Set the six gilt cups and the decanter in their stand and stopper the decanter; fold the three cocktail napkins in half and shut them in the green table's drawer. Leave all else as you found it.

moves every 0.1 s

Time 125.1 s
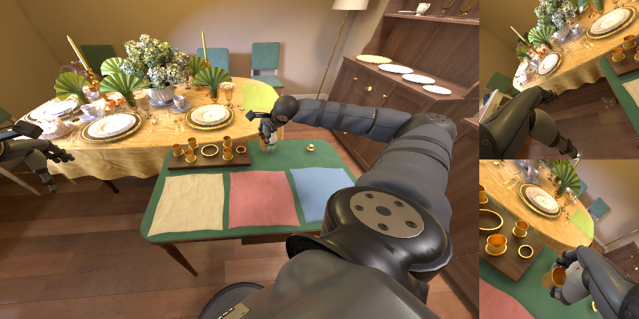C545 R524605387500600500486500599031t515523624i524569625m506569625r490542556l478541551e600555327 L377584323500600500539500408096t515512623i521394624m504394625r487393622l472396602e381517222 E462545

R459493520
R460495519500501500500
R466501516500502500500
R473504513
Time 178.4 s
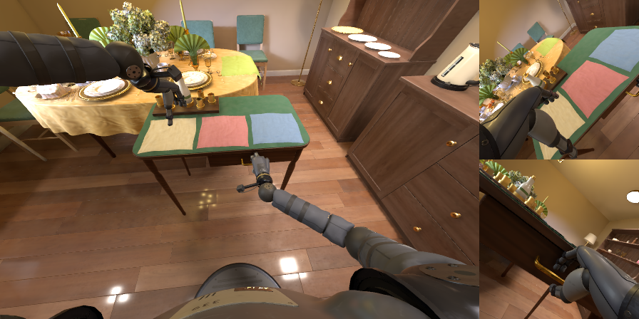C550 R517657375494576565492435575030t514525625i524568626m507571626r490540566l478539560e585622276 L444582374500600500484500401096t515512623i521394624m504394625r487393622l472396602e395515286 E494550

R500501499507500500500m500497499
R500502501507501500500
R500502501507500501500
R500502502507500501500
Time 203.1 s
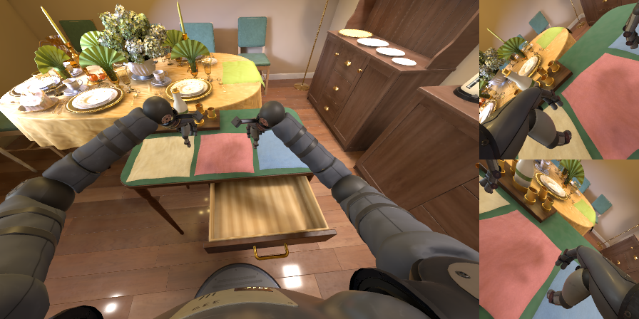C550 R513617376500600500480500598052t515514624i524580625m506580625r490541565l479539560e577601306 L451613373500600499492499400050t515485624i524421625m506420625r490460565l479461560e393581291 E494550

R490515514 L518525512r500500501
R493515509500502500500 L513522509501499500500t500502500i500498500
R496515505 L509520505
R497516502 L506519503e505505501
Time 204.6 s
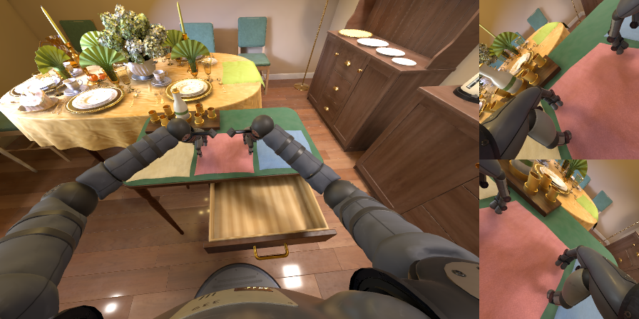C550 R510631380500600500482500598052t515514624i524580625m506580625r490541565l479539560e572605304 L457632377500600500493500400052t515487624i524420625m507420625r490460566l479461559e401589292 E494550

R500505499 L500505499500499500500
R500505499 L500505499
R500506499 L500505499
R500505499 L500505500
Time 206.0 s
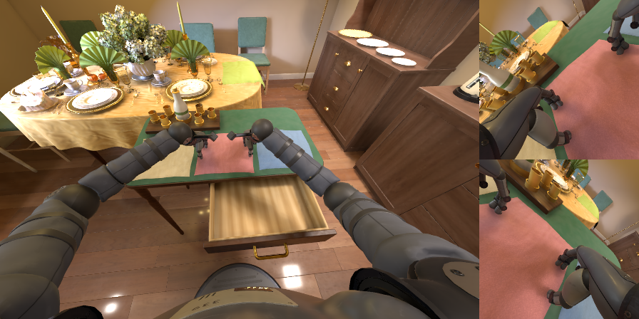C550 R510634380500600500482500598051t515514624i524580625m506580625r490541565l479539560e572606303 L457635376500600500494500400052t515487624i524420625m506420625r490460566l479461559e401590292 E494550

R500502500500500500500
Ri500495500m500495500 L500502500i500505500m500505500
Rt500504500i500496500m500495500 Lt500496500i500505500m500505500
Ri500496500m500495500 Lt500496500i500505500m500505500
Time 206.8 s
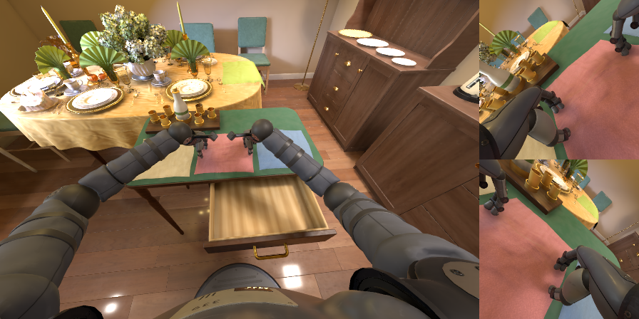C550 R510634380500600501482499598035t515522624i524569625m506575626r490541565l479539560e572606303 L457634377500600500494501400037t515481625i524427626m506430625r490460566l479461559e401590292 E494550

Rt500504500i500496500 Lt500494499i499508499m500505500
Ri500496500 L500502499499500501500t500495500m500505500
Rt500504500i500496500 Lt500496500i500506500m500505500
Rt500504500i500496500 Lt500496500i500505500m500505500
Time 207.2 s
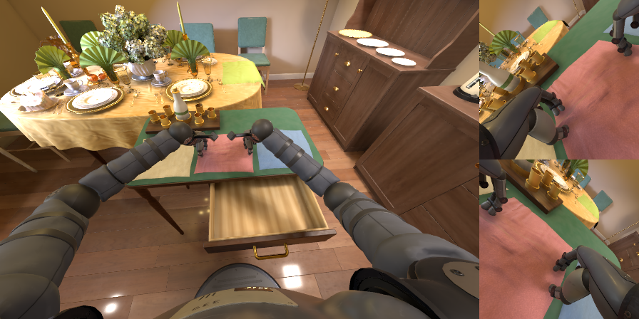C550 R510634380500600500482500598031t515524624i524564625m506575625r490541565l479539560e572606303 L457634376500600500494500400026t515476624i524433626m506436625r490460566l479461559e401590292 E494550

Rt500505500i500496500m500501501 Lt500495500i500506500m500505500
Rt500505500i500496500 Lt500496500i500507499m500505500
Rt500506499i500495500 Lt500496500i499503499m500505500
Rt500502499i500495500 Lt500496500m500505500
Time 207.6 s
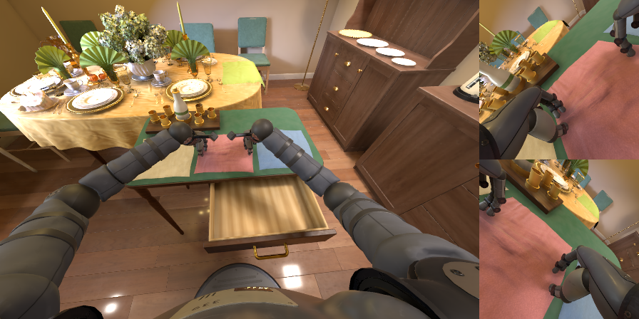C550 R510634379500600500482500598027t515525625i524559625m506576625r490541565l479539560e572606303 L457634377500600500494500400016t515471624i524437626m506442625r490460566l479461559e401590292 E494550

Ri500495500 Lt500496500m500505500
Ri500495500 Lt500495500m500505500
Rt500499500i500494500m500501500 Lt500494500m500505500
Ri500493499 Lt500494500m500505500
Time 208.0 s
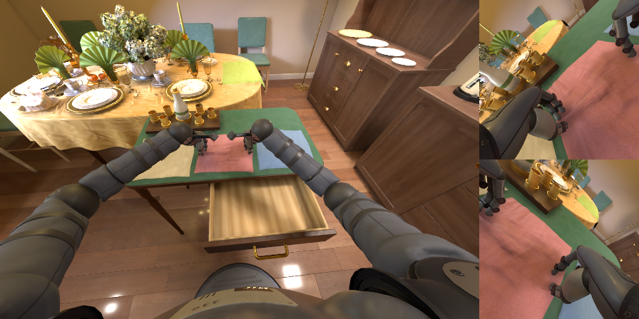C550 R510634380500600500482500598024t515527624i524554626m506575625r490541565l479539560e572606303 L457634376500600500494500400011t515468625i523437625m506448626r490460566l479461559e401590292 E494550

Ri500492498 Lt500493499m500506499
Rt500503500i499497499m500498500 Lt500492499
Rt500507499i498497499m500495499r500500498l500500498 Lt500492499m500503500
Rt501510498i498498499m500494499r500500497 Lt500495499m501500500
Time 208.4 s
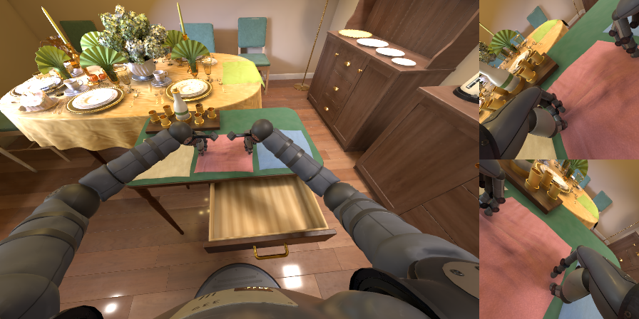C550 R510635380500600500482500598019t515528624i523548625m506575625r490541565l479539559e572607303 L457634376500600499494499400006t515465626i523437625m506452626r490460566l479461559e401590292 E494550

Rt501509498i499497499m500494499l500500497 Lt501491497i500503499m500503498r500500499
Rt501507498i500497499m500496499r500500497 Lt501486496i500505499m499506497r500500497l500499498
Rt500504499i500497499r500500497l501500497 Lt501485495i500505499l501500497
Rm500497500 Lr500500497l501499497
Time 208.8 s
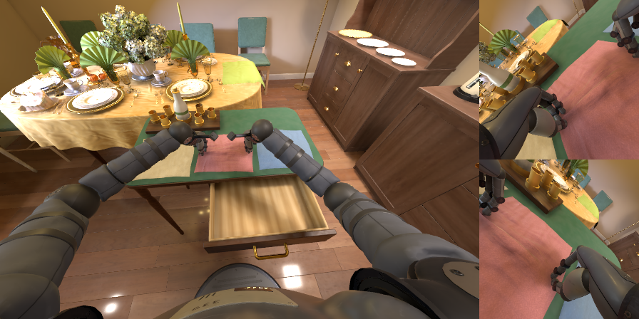C550 R510635380500600500482500598007t516536622i523546624m506569624r490541561l479539556e572607303 L457634376500600499494499400002t515464625i523441624m506452626r490460564l479461558e401590292 E494550

Rr500500497l501501498 Lr500500497l501499497
Rt500504499i499497499m500498500l500500498 Lr500500497
Rr500501497l500500498 Lr500500497l500500498
Rm500498500l500500498 L499502501r500500497l500500498
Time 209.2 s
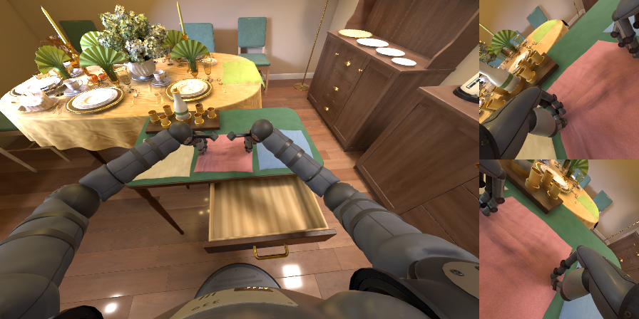C550 R510635380500600500482500598006t515536622i523546624m506568624r491541558l479540553e572607303 L457634376500600500494500400000t516462624i523443624m506453625r490460561l479460555e401590292 E494550

Rt501505499i499496498m500498500 Ll500500498
Rm500498500r499501499l500501499 Lr500499497l500499498
Ll500499498
Rm500498500r499501499
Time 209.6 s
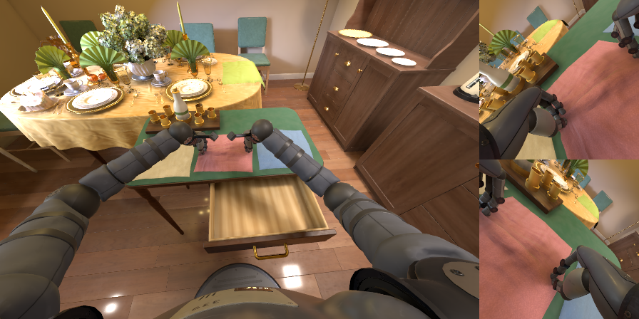C550 R510635380500600500482500598004t515537622i524546624m506566624r490542557l479541552e572607303 L457634376500600500494500400000t517462624i523443624m506453625r490459557l478459552e401590292 E494550

Rr500501499l500501499 Lr500499499l500499499
hold
Lr499498499
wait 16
Rt501511496i497493497m499496498r500500501l500500501 Lt500482493i499504499m499509495r500500501l500500501
Rt502520492i496489495m499491496 Lt502473488i498508497m498513492
Rt503521491i495489494m499491496 Lt502472488i499508497m498514492
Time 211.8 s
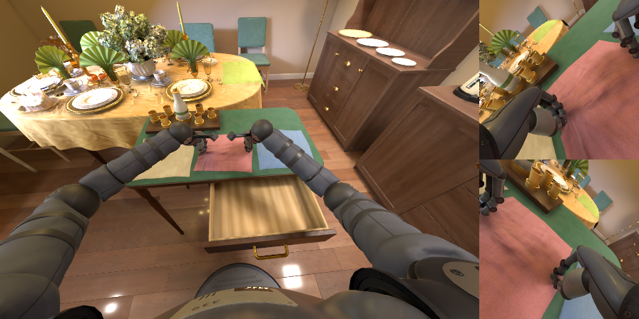C550 R510635380500600500482500598000t514541622i522546624m506561622r490543556l478541551e572607303 L457634376500600500494500400000t518458623i523445624m506453625r490458557l478458552e401590292 E494550

Ri496487494m500494498r500501500 Lt501475488r500499499l501500500
Rt505517493r500501499l500500499 Ll501500499
Rt505514494i496490495m500498500 Lt500475488i498508497
Rt502493505i501504501m501503504r500497510l501498508
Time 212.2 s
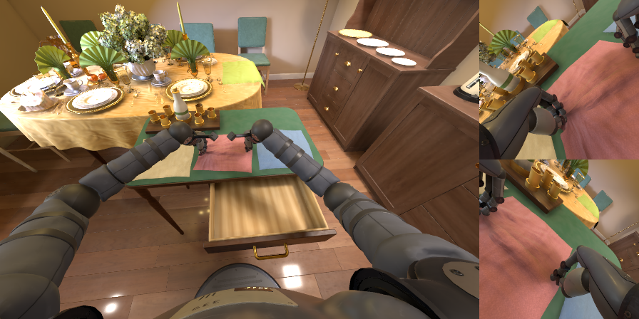C550 R510635379500600500482500598000t512547619i523542623m506557621r490543556l478541551e572607303 L457634376500600500494500400000t519457623i523444624m506454625r490457556l478458551e401590292 E494550

Ri501504502
Rt503496504m501501503
Rt503499503m500498502
Rt503500502m500497501 L500500500
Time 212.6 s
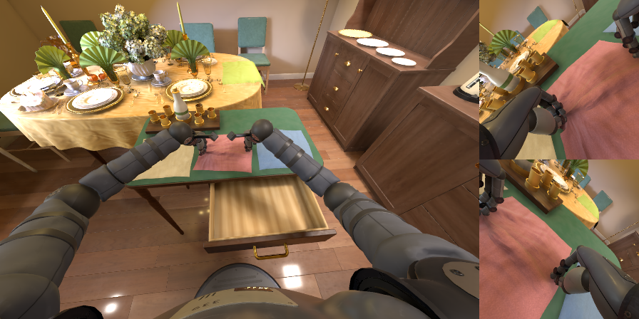C550 R510635380500600500482500598000t512545623i524546624m506558625r490540566l479539559e572607303 L457635376500600500494500400000t519457623i522444624m506454625r490457556l478458551e401590292 E494550

Rt503502501m500496500
Rm500495500
Rm500495500
Rm500494500
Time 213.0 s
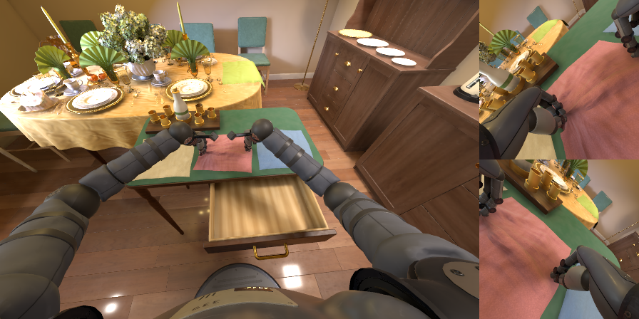C550 R510634380500600501482499598000t513546624i524547625m507556626r490540566l479539559e572606303 L457634376499600500494500400000t519456623i522443624m506455625r490457556l478458551e401590292 E494550

Ri500501500m500493499
Rt502504499i499500500m500496498
Rt503515495i498495498m499492495r500500498l500500499
Rt505525490i496490496m498487493r500500497l500500497
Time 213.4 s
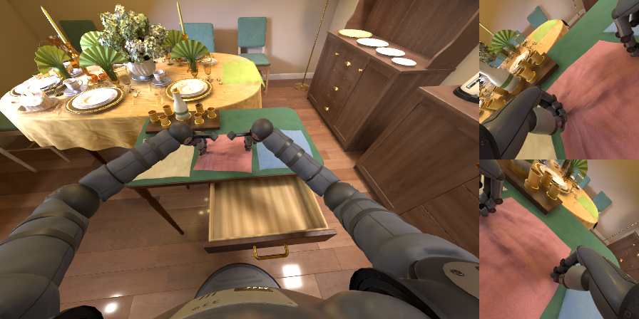C550 R510634380500600501482499598000t513547624i524548625m507556626r490540566l479539559e572606303 L457634376499600500494500400000t519456623i522443624m506455625r490457556l478458551e401590292 E494550

R500501499t506530486i495487494m498484491r500500497l501500497 L500499501
R500498499r500500497 L500497501
R500496499r500500497l501501498 L500495500
R500494500t504523488i494491496r500500497l500500498 L500493500
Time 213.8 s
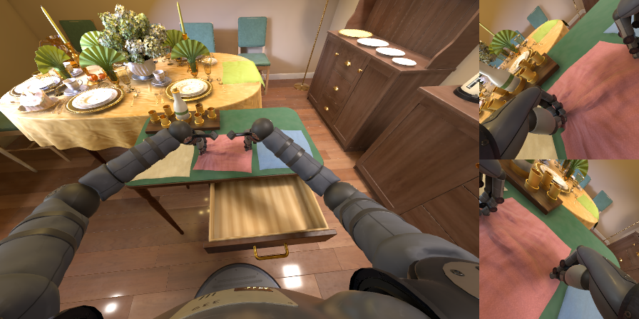C550 R510634379500600500482500598000t515553623i525546624m504552624r490540562l479540556e572606303 L457633376499600500494499400000t519456623i522443624m506455625r490457556l478458551e401590292 E494550

R500494500r500500497l500500498 L500493500
R500494500i495488494r500500497l500500498 L500494500
R500494500t502490501i503501500m502501501r500501499l500501499 L500495500
R500494500t502490501i505502500m502502501r500501502l500500502 L500494500
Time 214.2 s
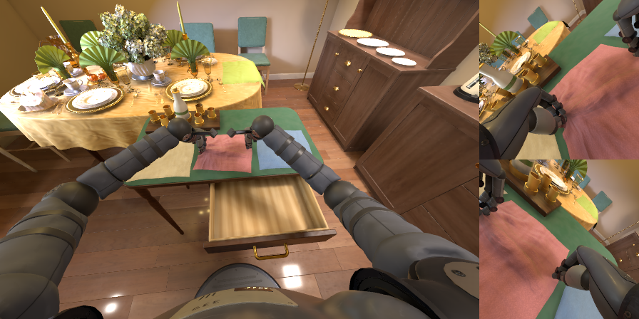C550 R510631379500600500482500598000t513553622i521548625m504552625r490540559l479540553e572605304 L457631376500600500494500400000t519456623i522443624m506455625r490457556l478458551e401589292 E494550

R500494500t501490501i505503501m501502501r500500504l500499504 L500494499
R500494500t499495500i503502501m500499500l500499503 L500495499
R500496500m500500501r499500500l501500500 L500497500
Rl500501499
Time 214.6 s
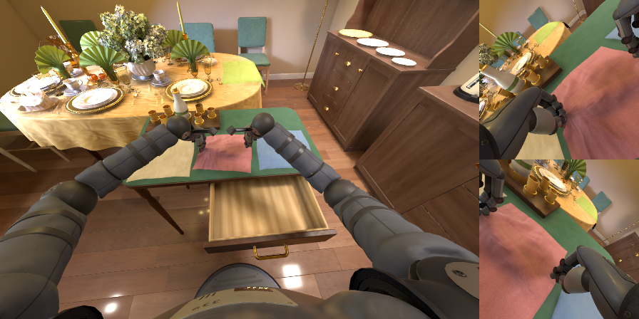C550 R510629379500600500482500598000t514550621i524546624m505552625r490540562l479539557e572605305 L457629376499600500494500400000t519456623i522443624m506455625r490457556l478458551e401588293 E494550

Ri502504502m500501501r500501498 L501499500
Rt498496500l500500499
Rt497496500
Ri502504501
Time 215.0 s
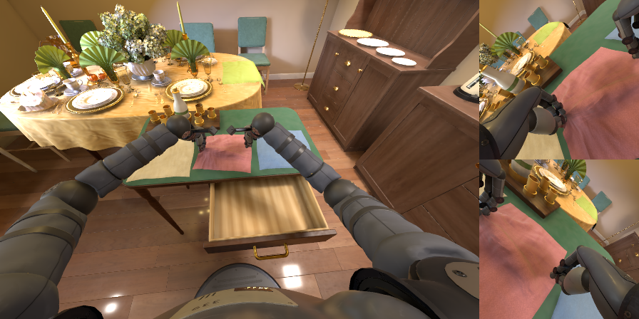C550 R510629379500600500482500598000t514549620i525547624m504551625r490541561l478540555e572605305 L457628376499600500494500400000t519456623i522443624m506455625r490457556l478458551e401588293 E494550

Ri503504501m499502501
Rt497495501i504508503
Rt496482504i504523505m498495492
Rt493460505i499538503m499490474r500500502l501500501
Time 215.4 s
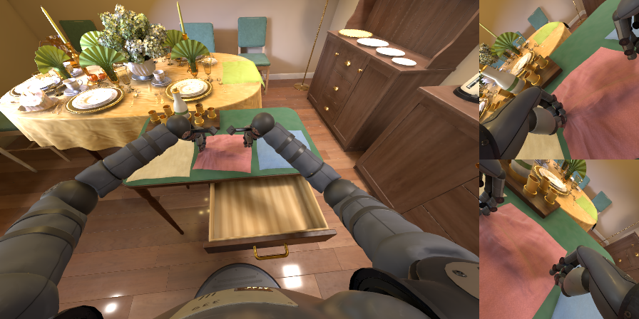C550 R510629379500600500482500598000t513544621i529557627m503551623r490541561l478540555e572605305 L457628376499600500494500400000t519456623i522443624m506455625r490457556l478458551e401588293 E494550

Rt495456502i494545498m501493460l500500502
Rt501457497i492534495m500501462l501499503
Rt504473496i494520495m500503479r500500502l500499503
Rt502487498i496509497
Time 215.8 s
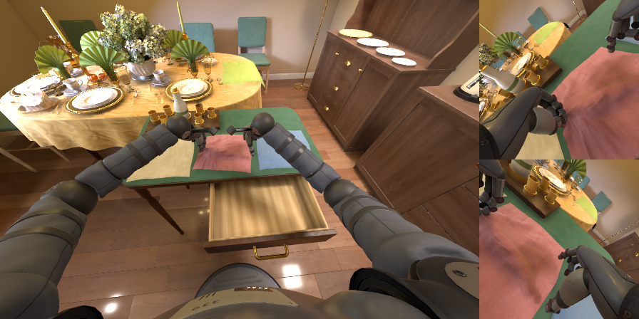C550 R510629379500600500482500598067t511492622i522603625m504545578r490541563l479539558e572605305 L457628376499600500494500400000t519456623i522443624m506455625r490457556l478458551e401588293 E494550

Rt500496500i495503499m501500497r500500502l500500502
hold
Rt503500501i497500500r500499502
Rt503499500m501499499
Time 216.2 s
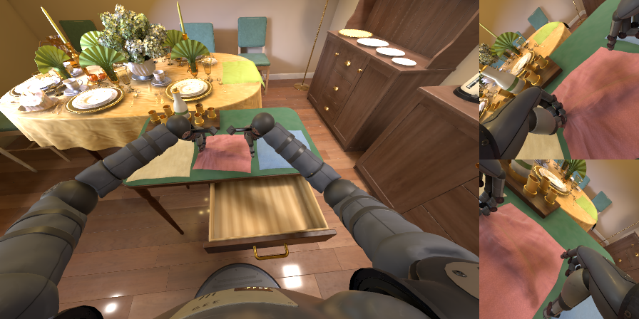C550 R510629379500600500482500598073t512488622i517606624m505545575r490541565l479539560e572605305 L457628376499600500494500400000t519456623i522443624m506455625r490457556l478458551e401588293 E494550

Ri499500500
Rt501513501i499493502
R499501499500499500500t501518502i498488502
R499502499500498500500t501517501i499489501
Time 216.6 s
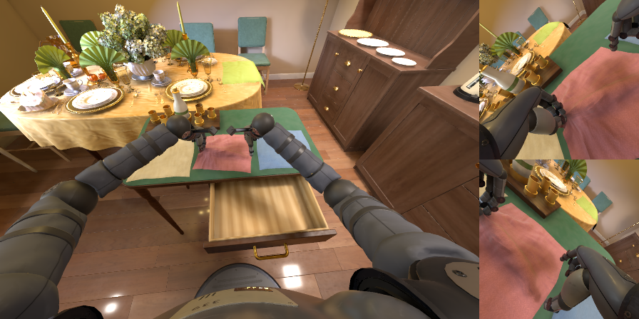C550 R509629379500600500481500598054t515502624i515597626m506544574r490540566l479539560e572605305 L457628376499600500494500400000t519456623i522443624m506455625r490457556l478458551e401588293 E494550

R499503499501498500500t501514501i500488500
R499503499501498500500t500513500i500489500
R499503499500498500500t500505500i500488500
R499502499500498500500t500504500i500489500
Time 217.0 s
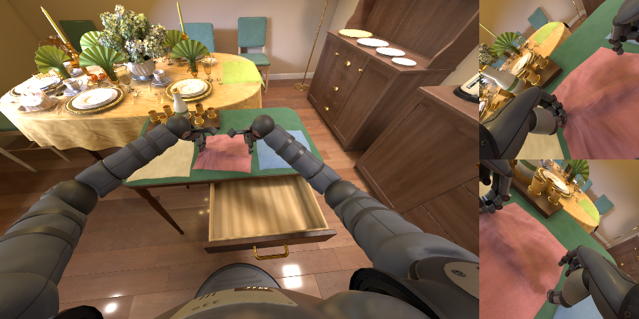C550 R509630379500600501478499598034t515514624i515582626m506544574r490540566l479539560e573605304 L457628376499600500494500400000t519456623i522443624m506455625r490457556l478458551e401588293 E494550

R499502499501498500500t500502500i500496500
R499502499501498500500i500496500
R499503499t500503500
R500502499500499501500t500504499i500493499m500500499r500500499l500500499
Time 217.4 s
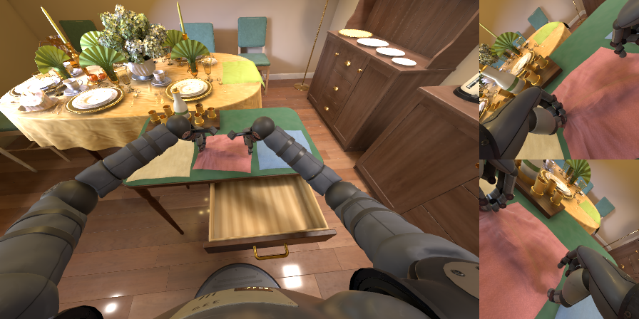C550 R509631379500600502476498597029t515517624i515577626m506544574r490540566l479539560e573606303 L457628376499600500494500400000t519456623i522443624m506455625r490457556l478458551e401588293 E494550

R500501499t500501500i500499500m501500500r499500500l501500500
Rl501500500
hold
hold
Rm499500500
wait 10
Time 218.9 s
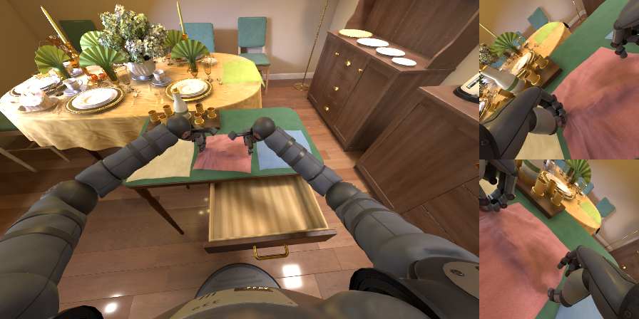C550 R509632379499600502476498597028t515517624i515576626m506544574r490540566l479539560e574606303 L457628376499600500494500400000t519456623i522443624m506455625r490457556l478458551e401588293 E494550

R500502500
R500504500
R500505500500499499500
R500505500
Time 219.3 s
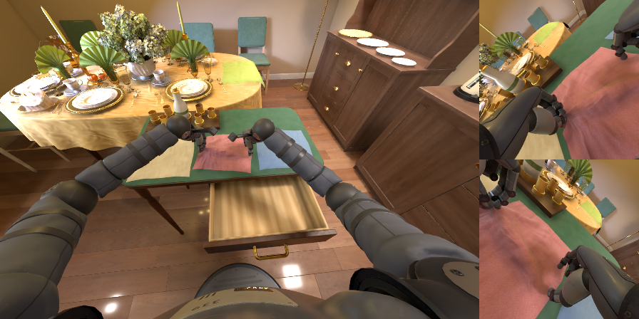C550 R509633379500600502475498597028t515517624i515576626m506544574r490540566l479539560e574606303 L457628376499600500494500400000t519456623i522443624m506455625r490457556l478458551e401588293 E494550

R500505500
R500505500
hold
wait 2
Rt500505500i499495500
